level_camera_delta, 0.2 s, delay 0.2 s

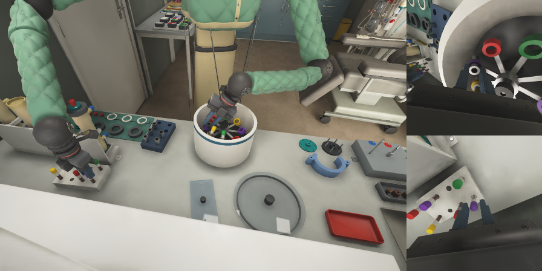R -411 578 369, 0 100 0, 91 0 -42, 26. L 29 534 588, -51 86 -6, 85 50 -16, 23. Base. Camera 1429, 0 72 70, 100 -1 0

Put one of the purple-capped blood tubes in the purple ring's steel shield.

R500500500500500500474 L500500500500500500515 B500500500
